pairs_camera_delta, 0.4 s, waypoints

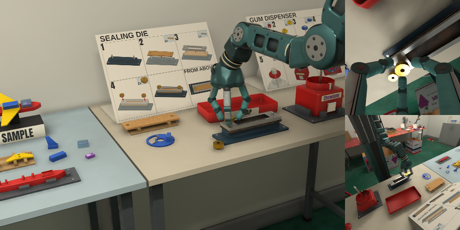R 162 5 1190, 9 94 32, 75 15 -64, 40, tips 0 -28 153, 24 14 152, -25 14 153. Base. Camera 517, -4 -93 -37

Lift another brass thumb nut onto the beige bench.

position x=+0 y=+0 z=+0 rotation rx=+0.0 ry=-0.5 rz=-0.2 grip=-11 thumb thumb_x=+0 thumb_y=+6 thumb_z=+0 index index_x=-4 index_y=-3 index_z=+1 middle middle_x=+6 middle_y=-4 middle_z=+0
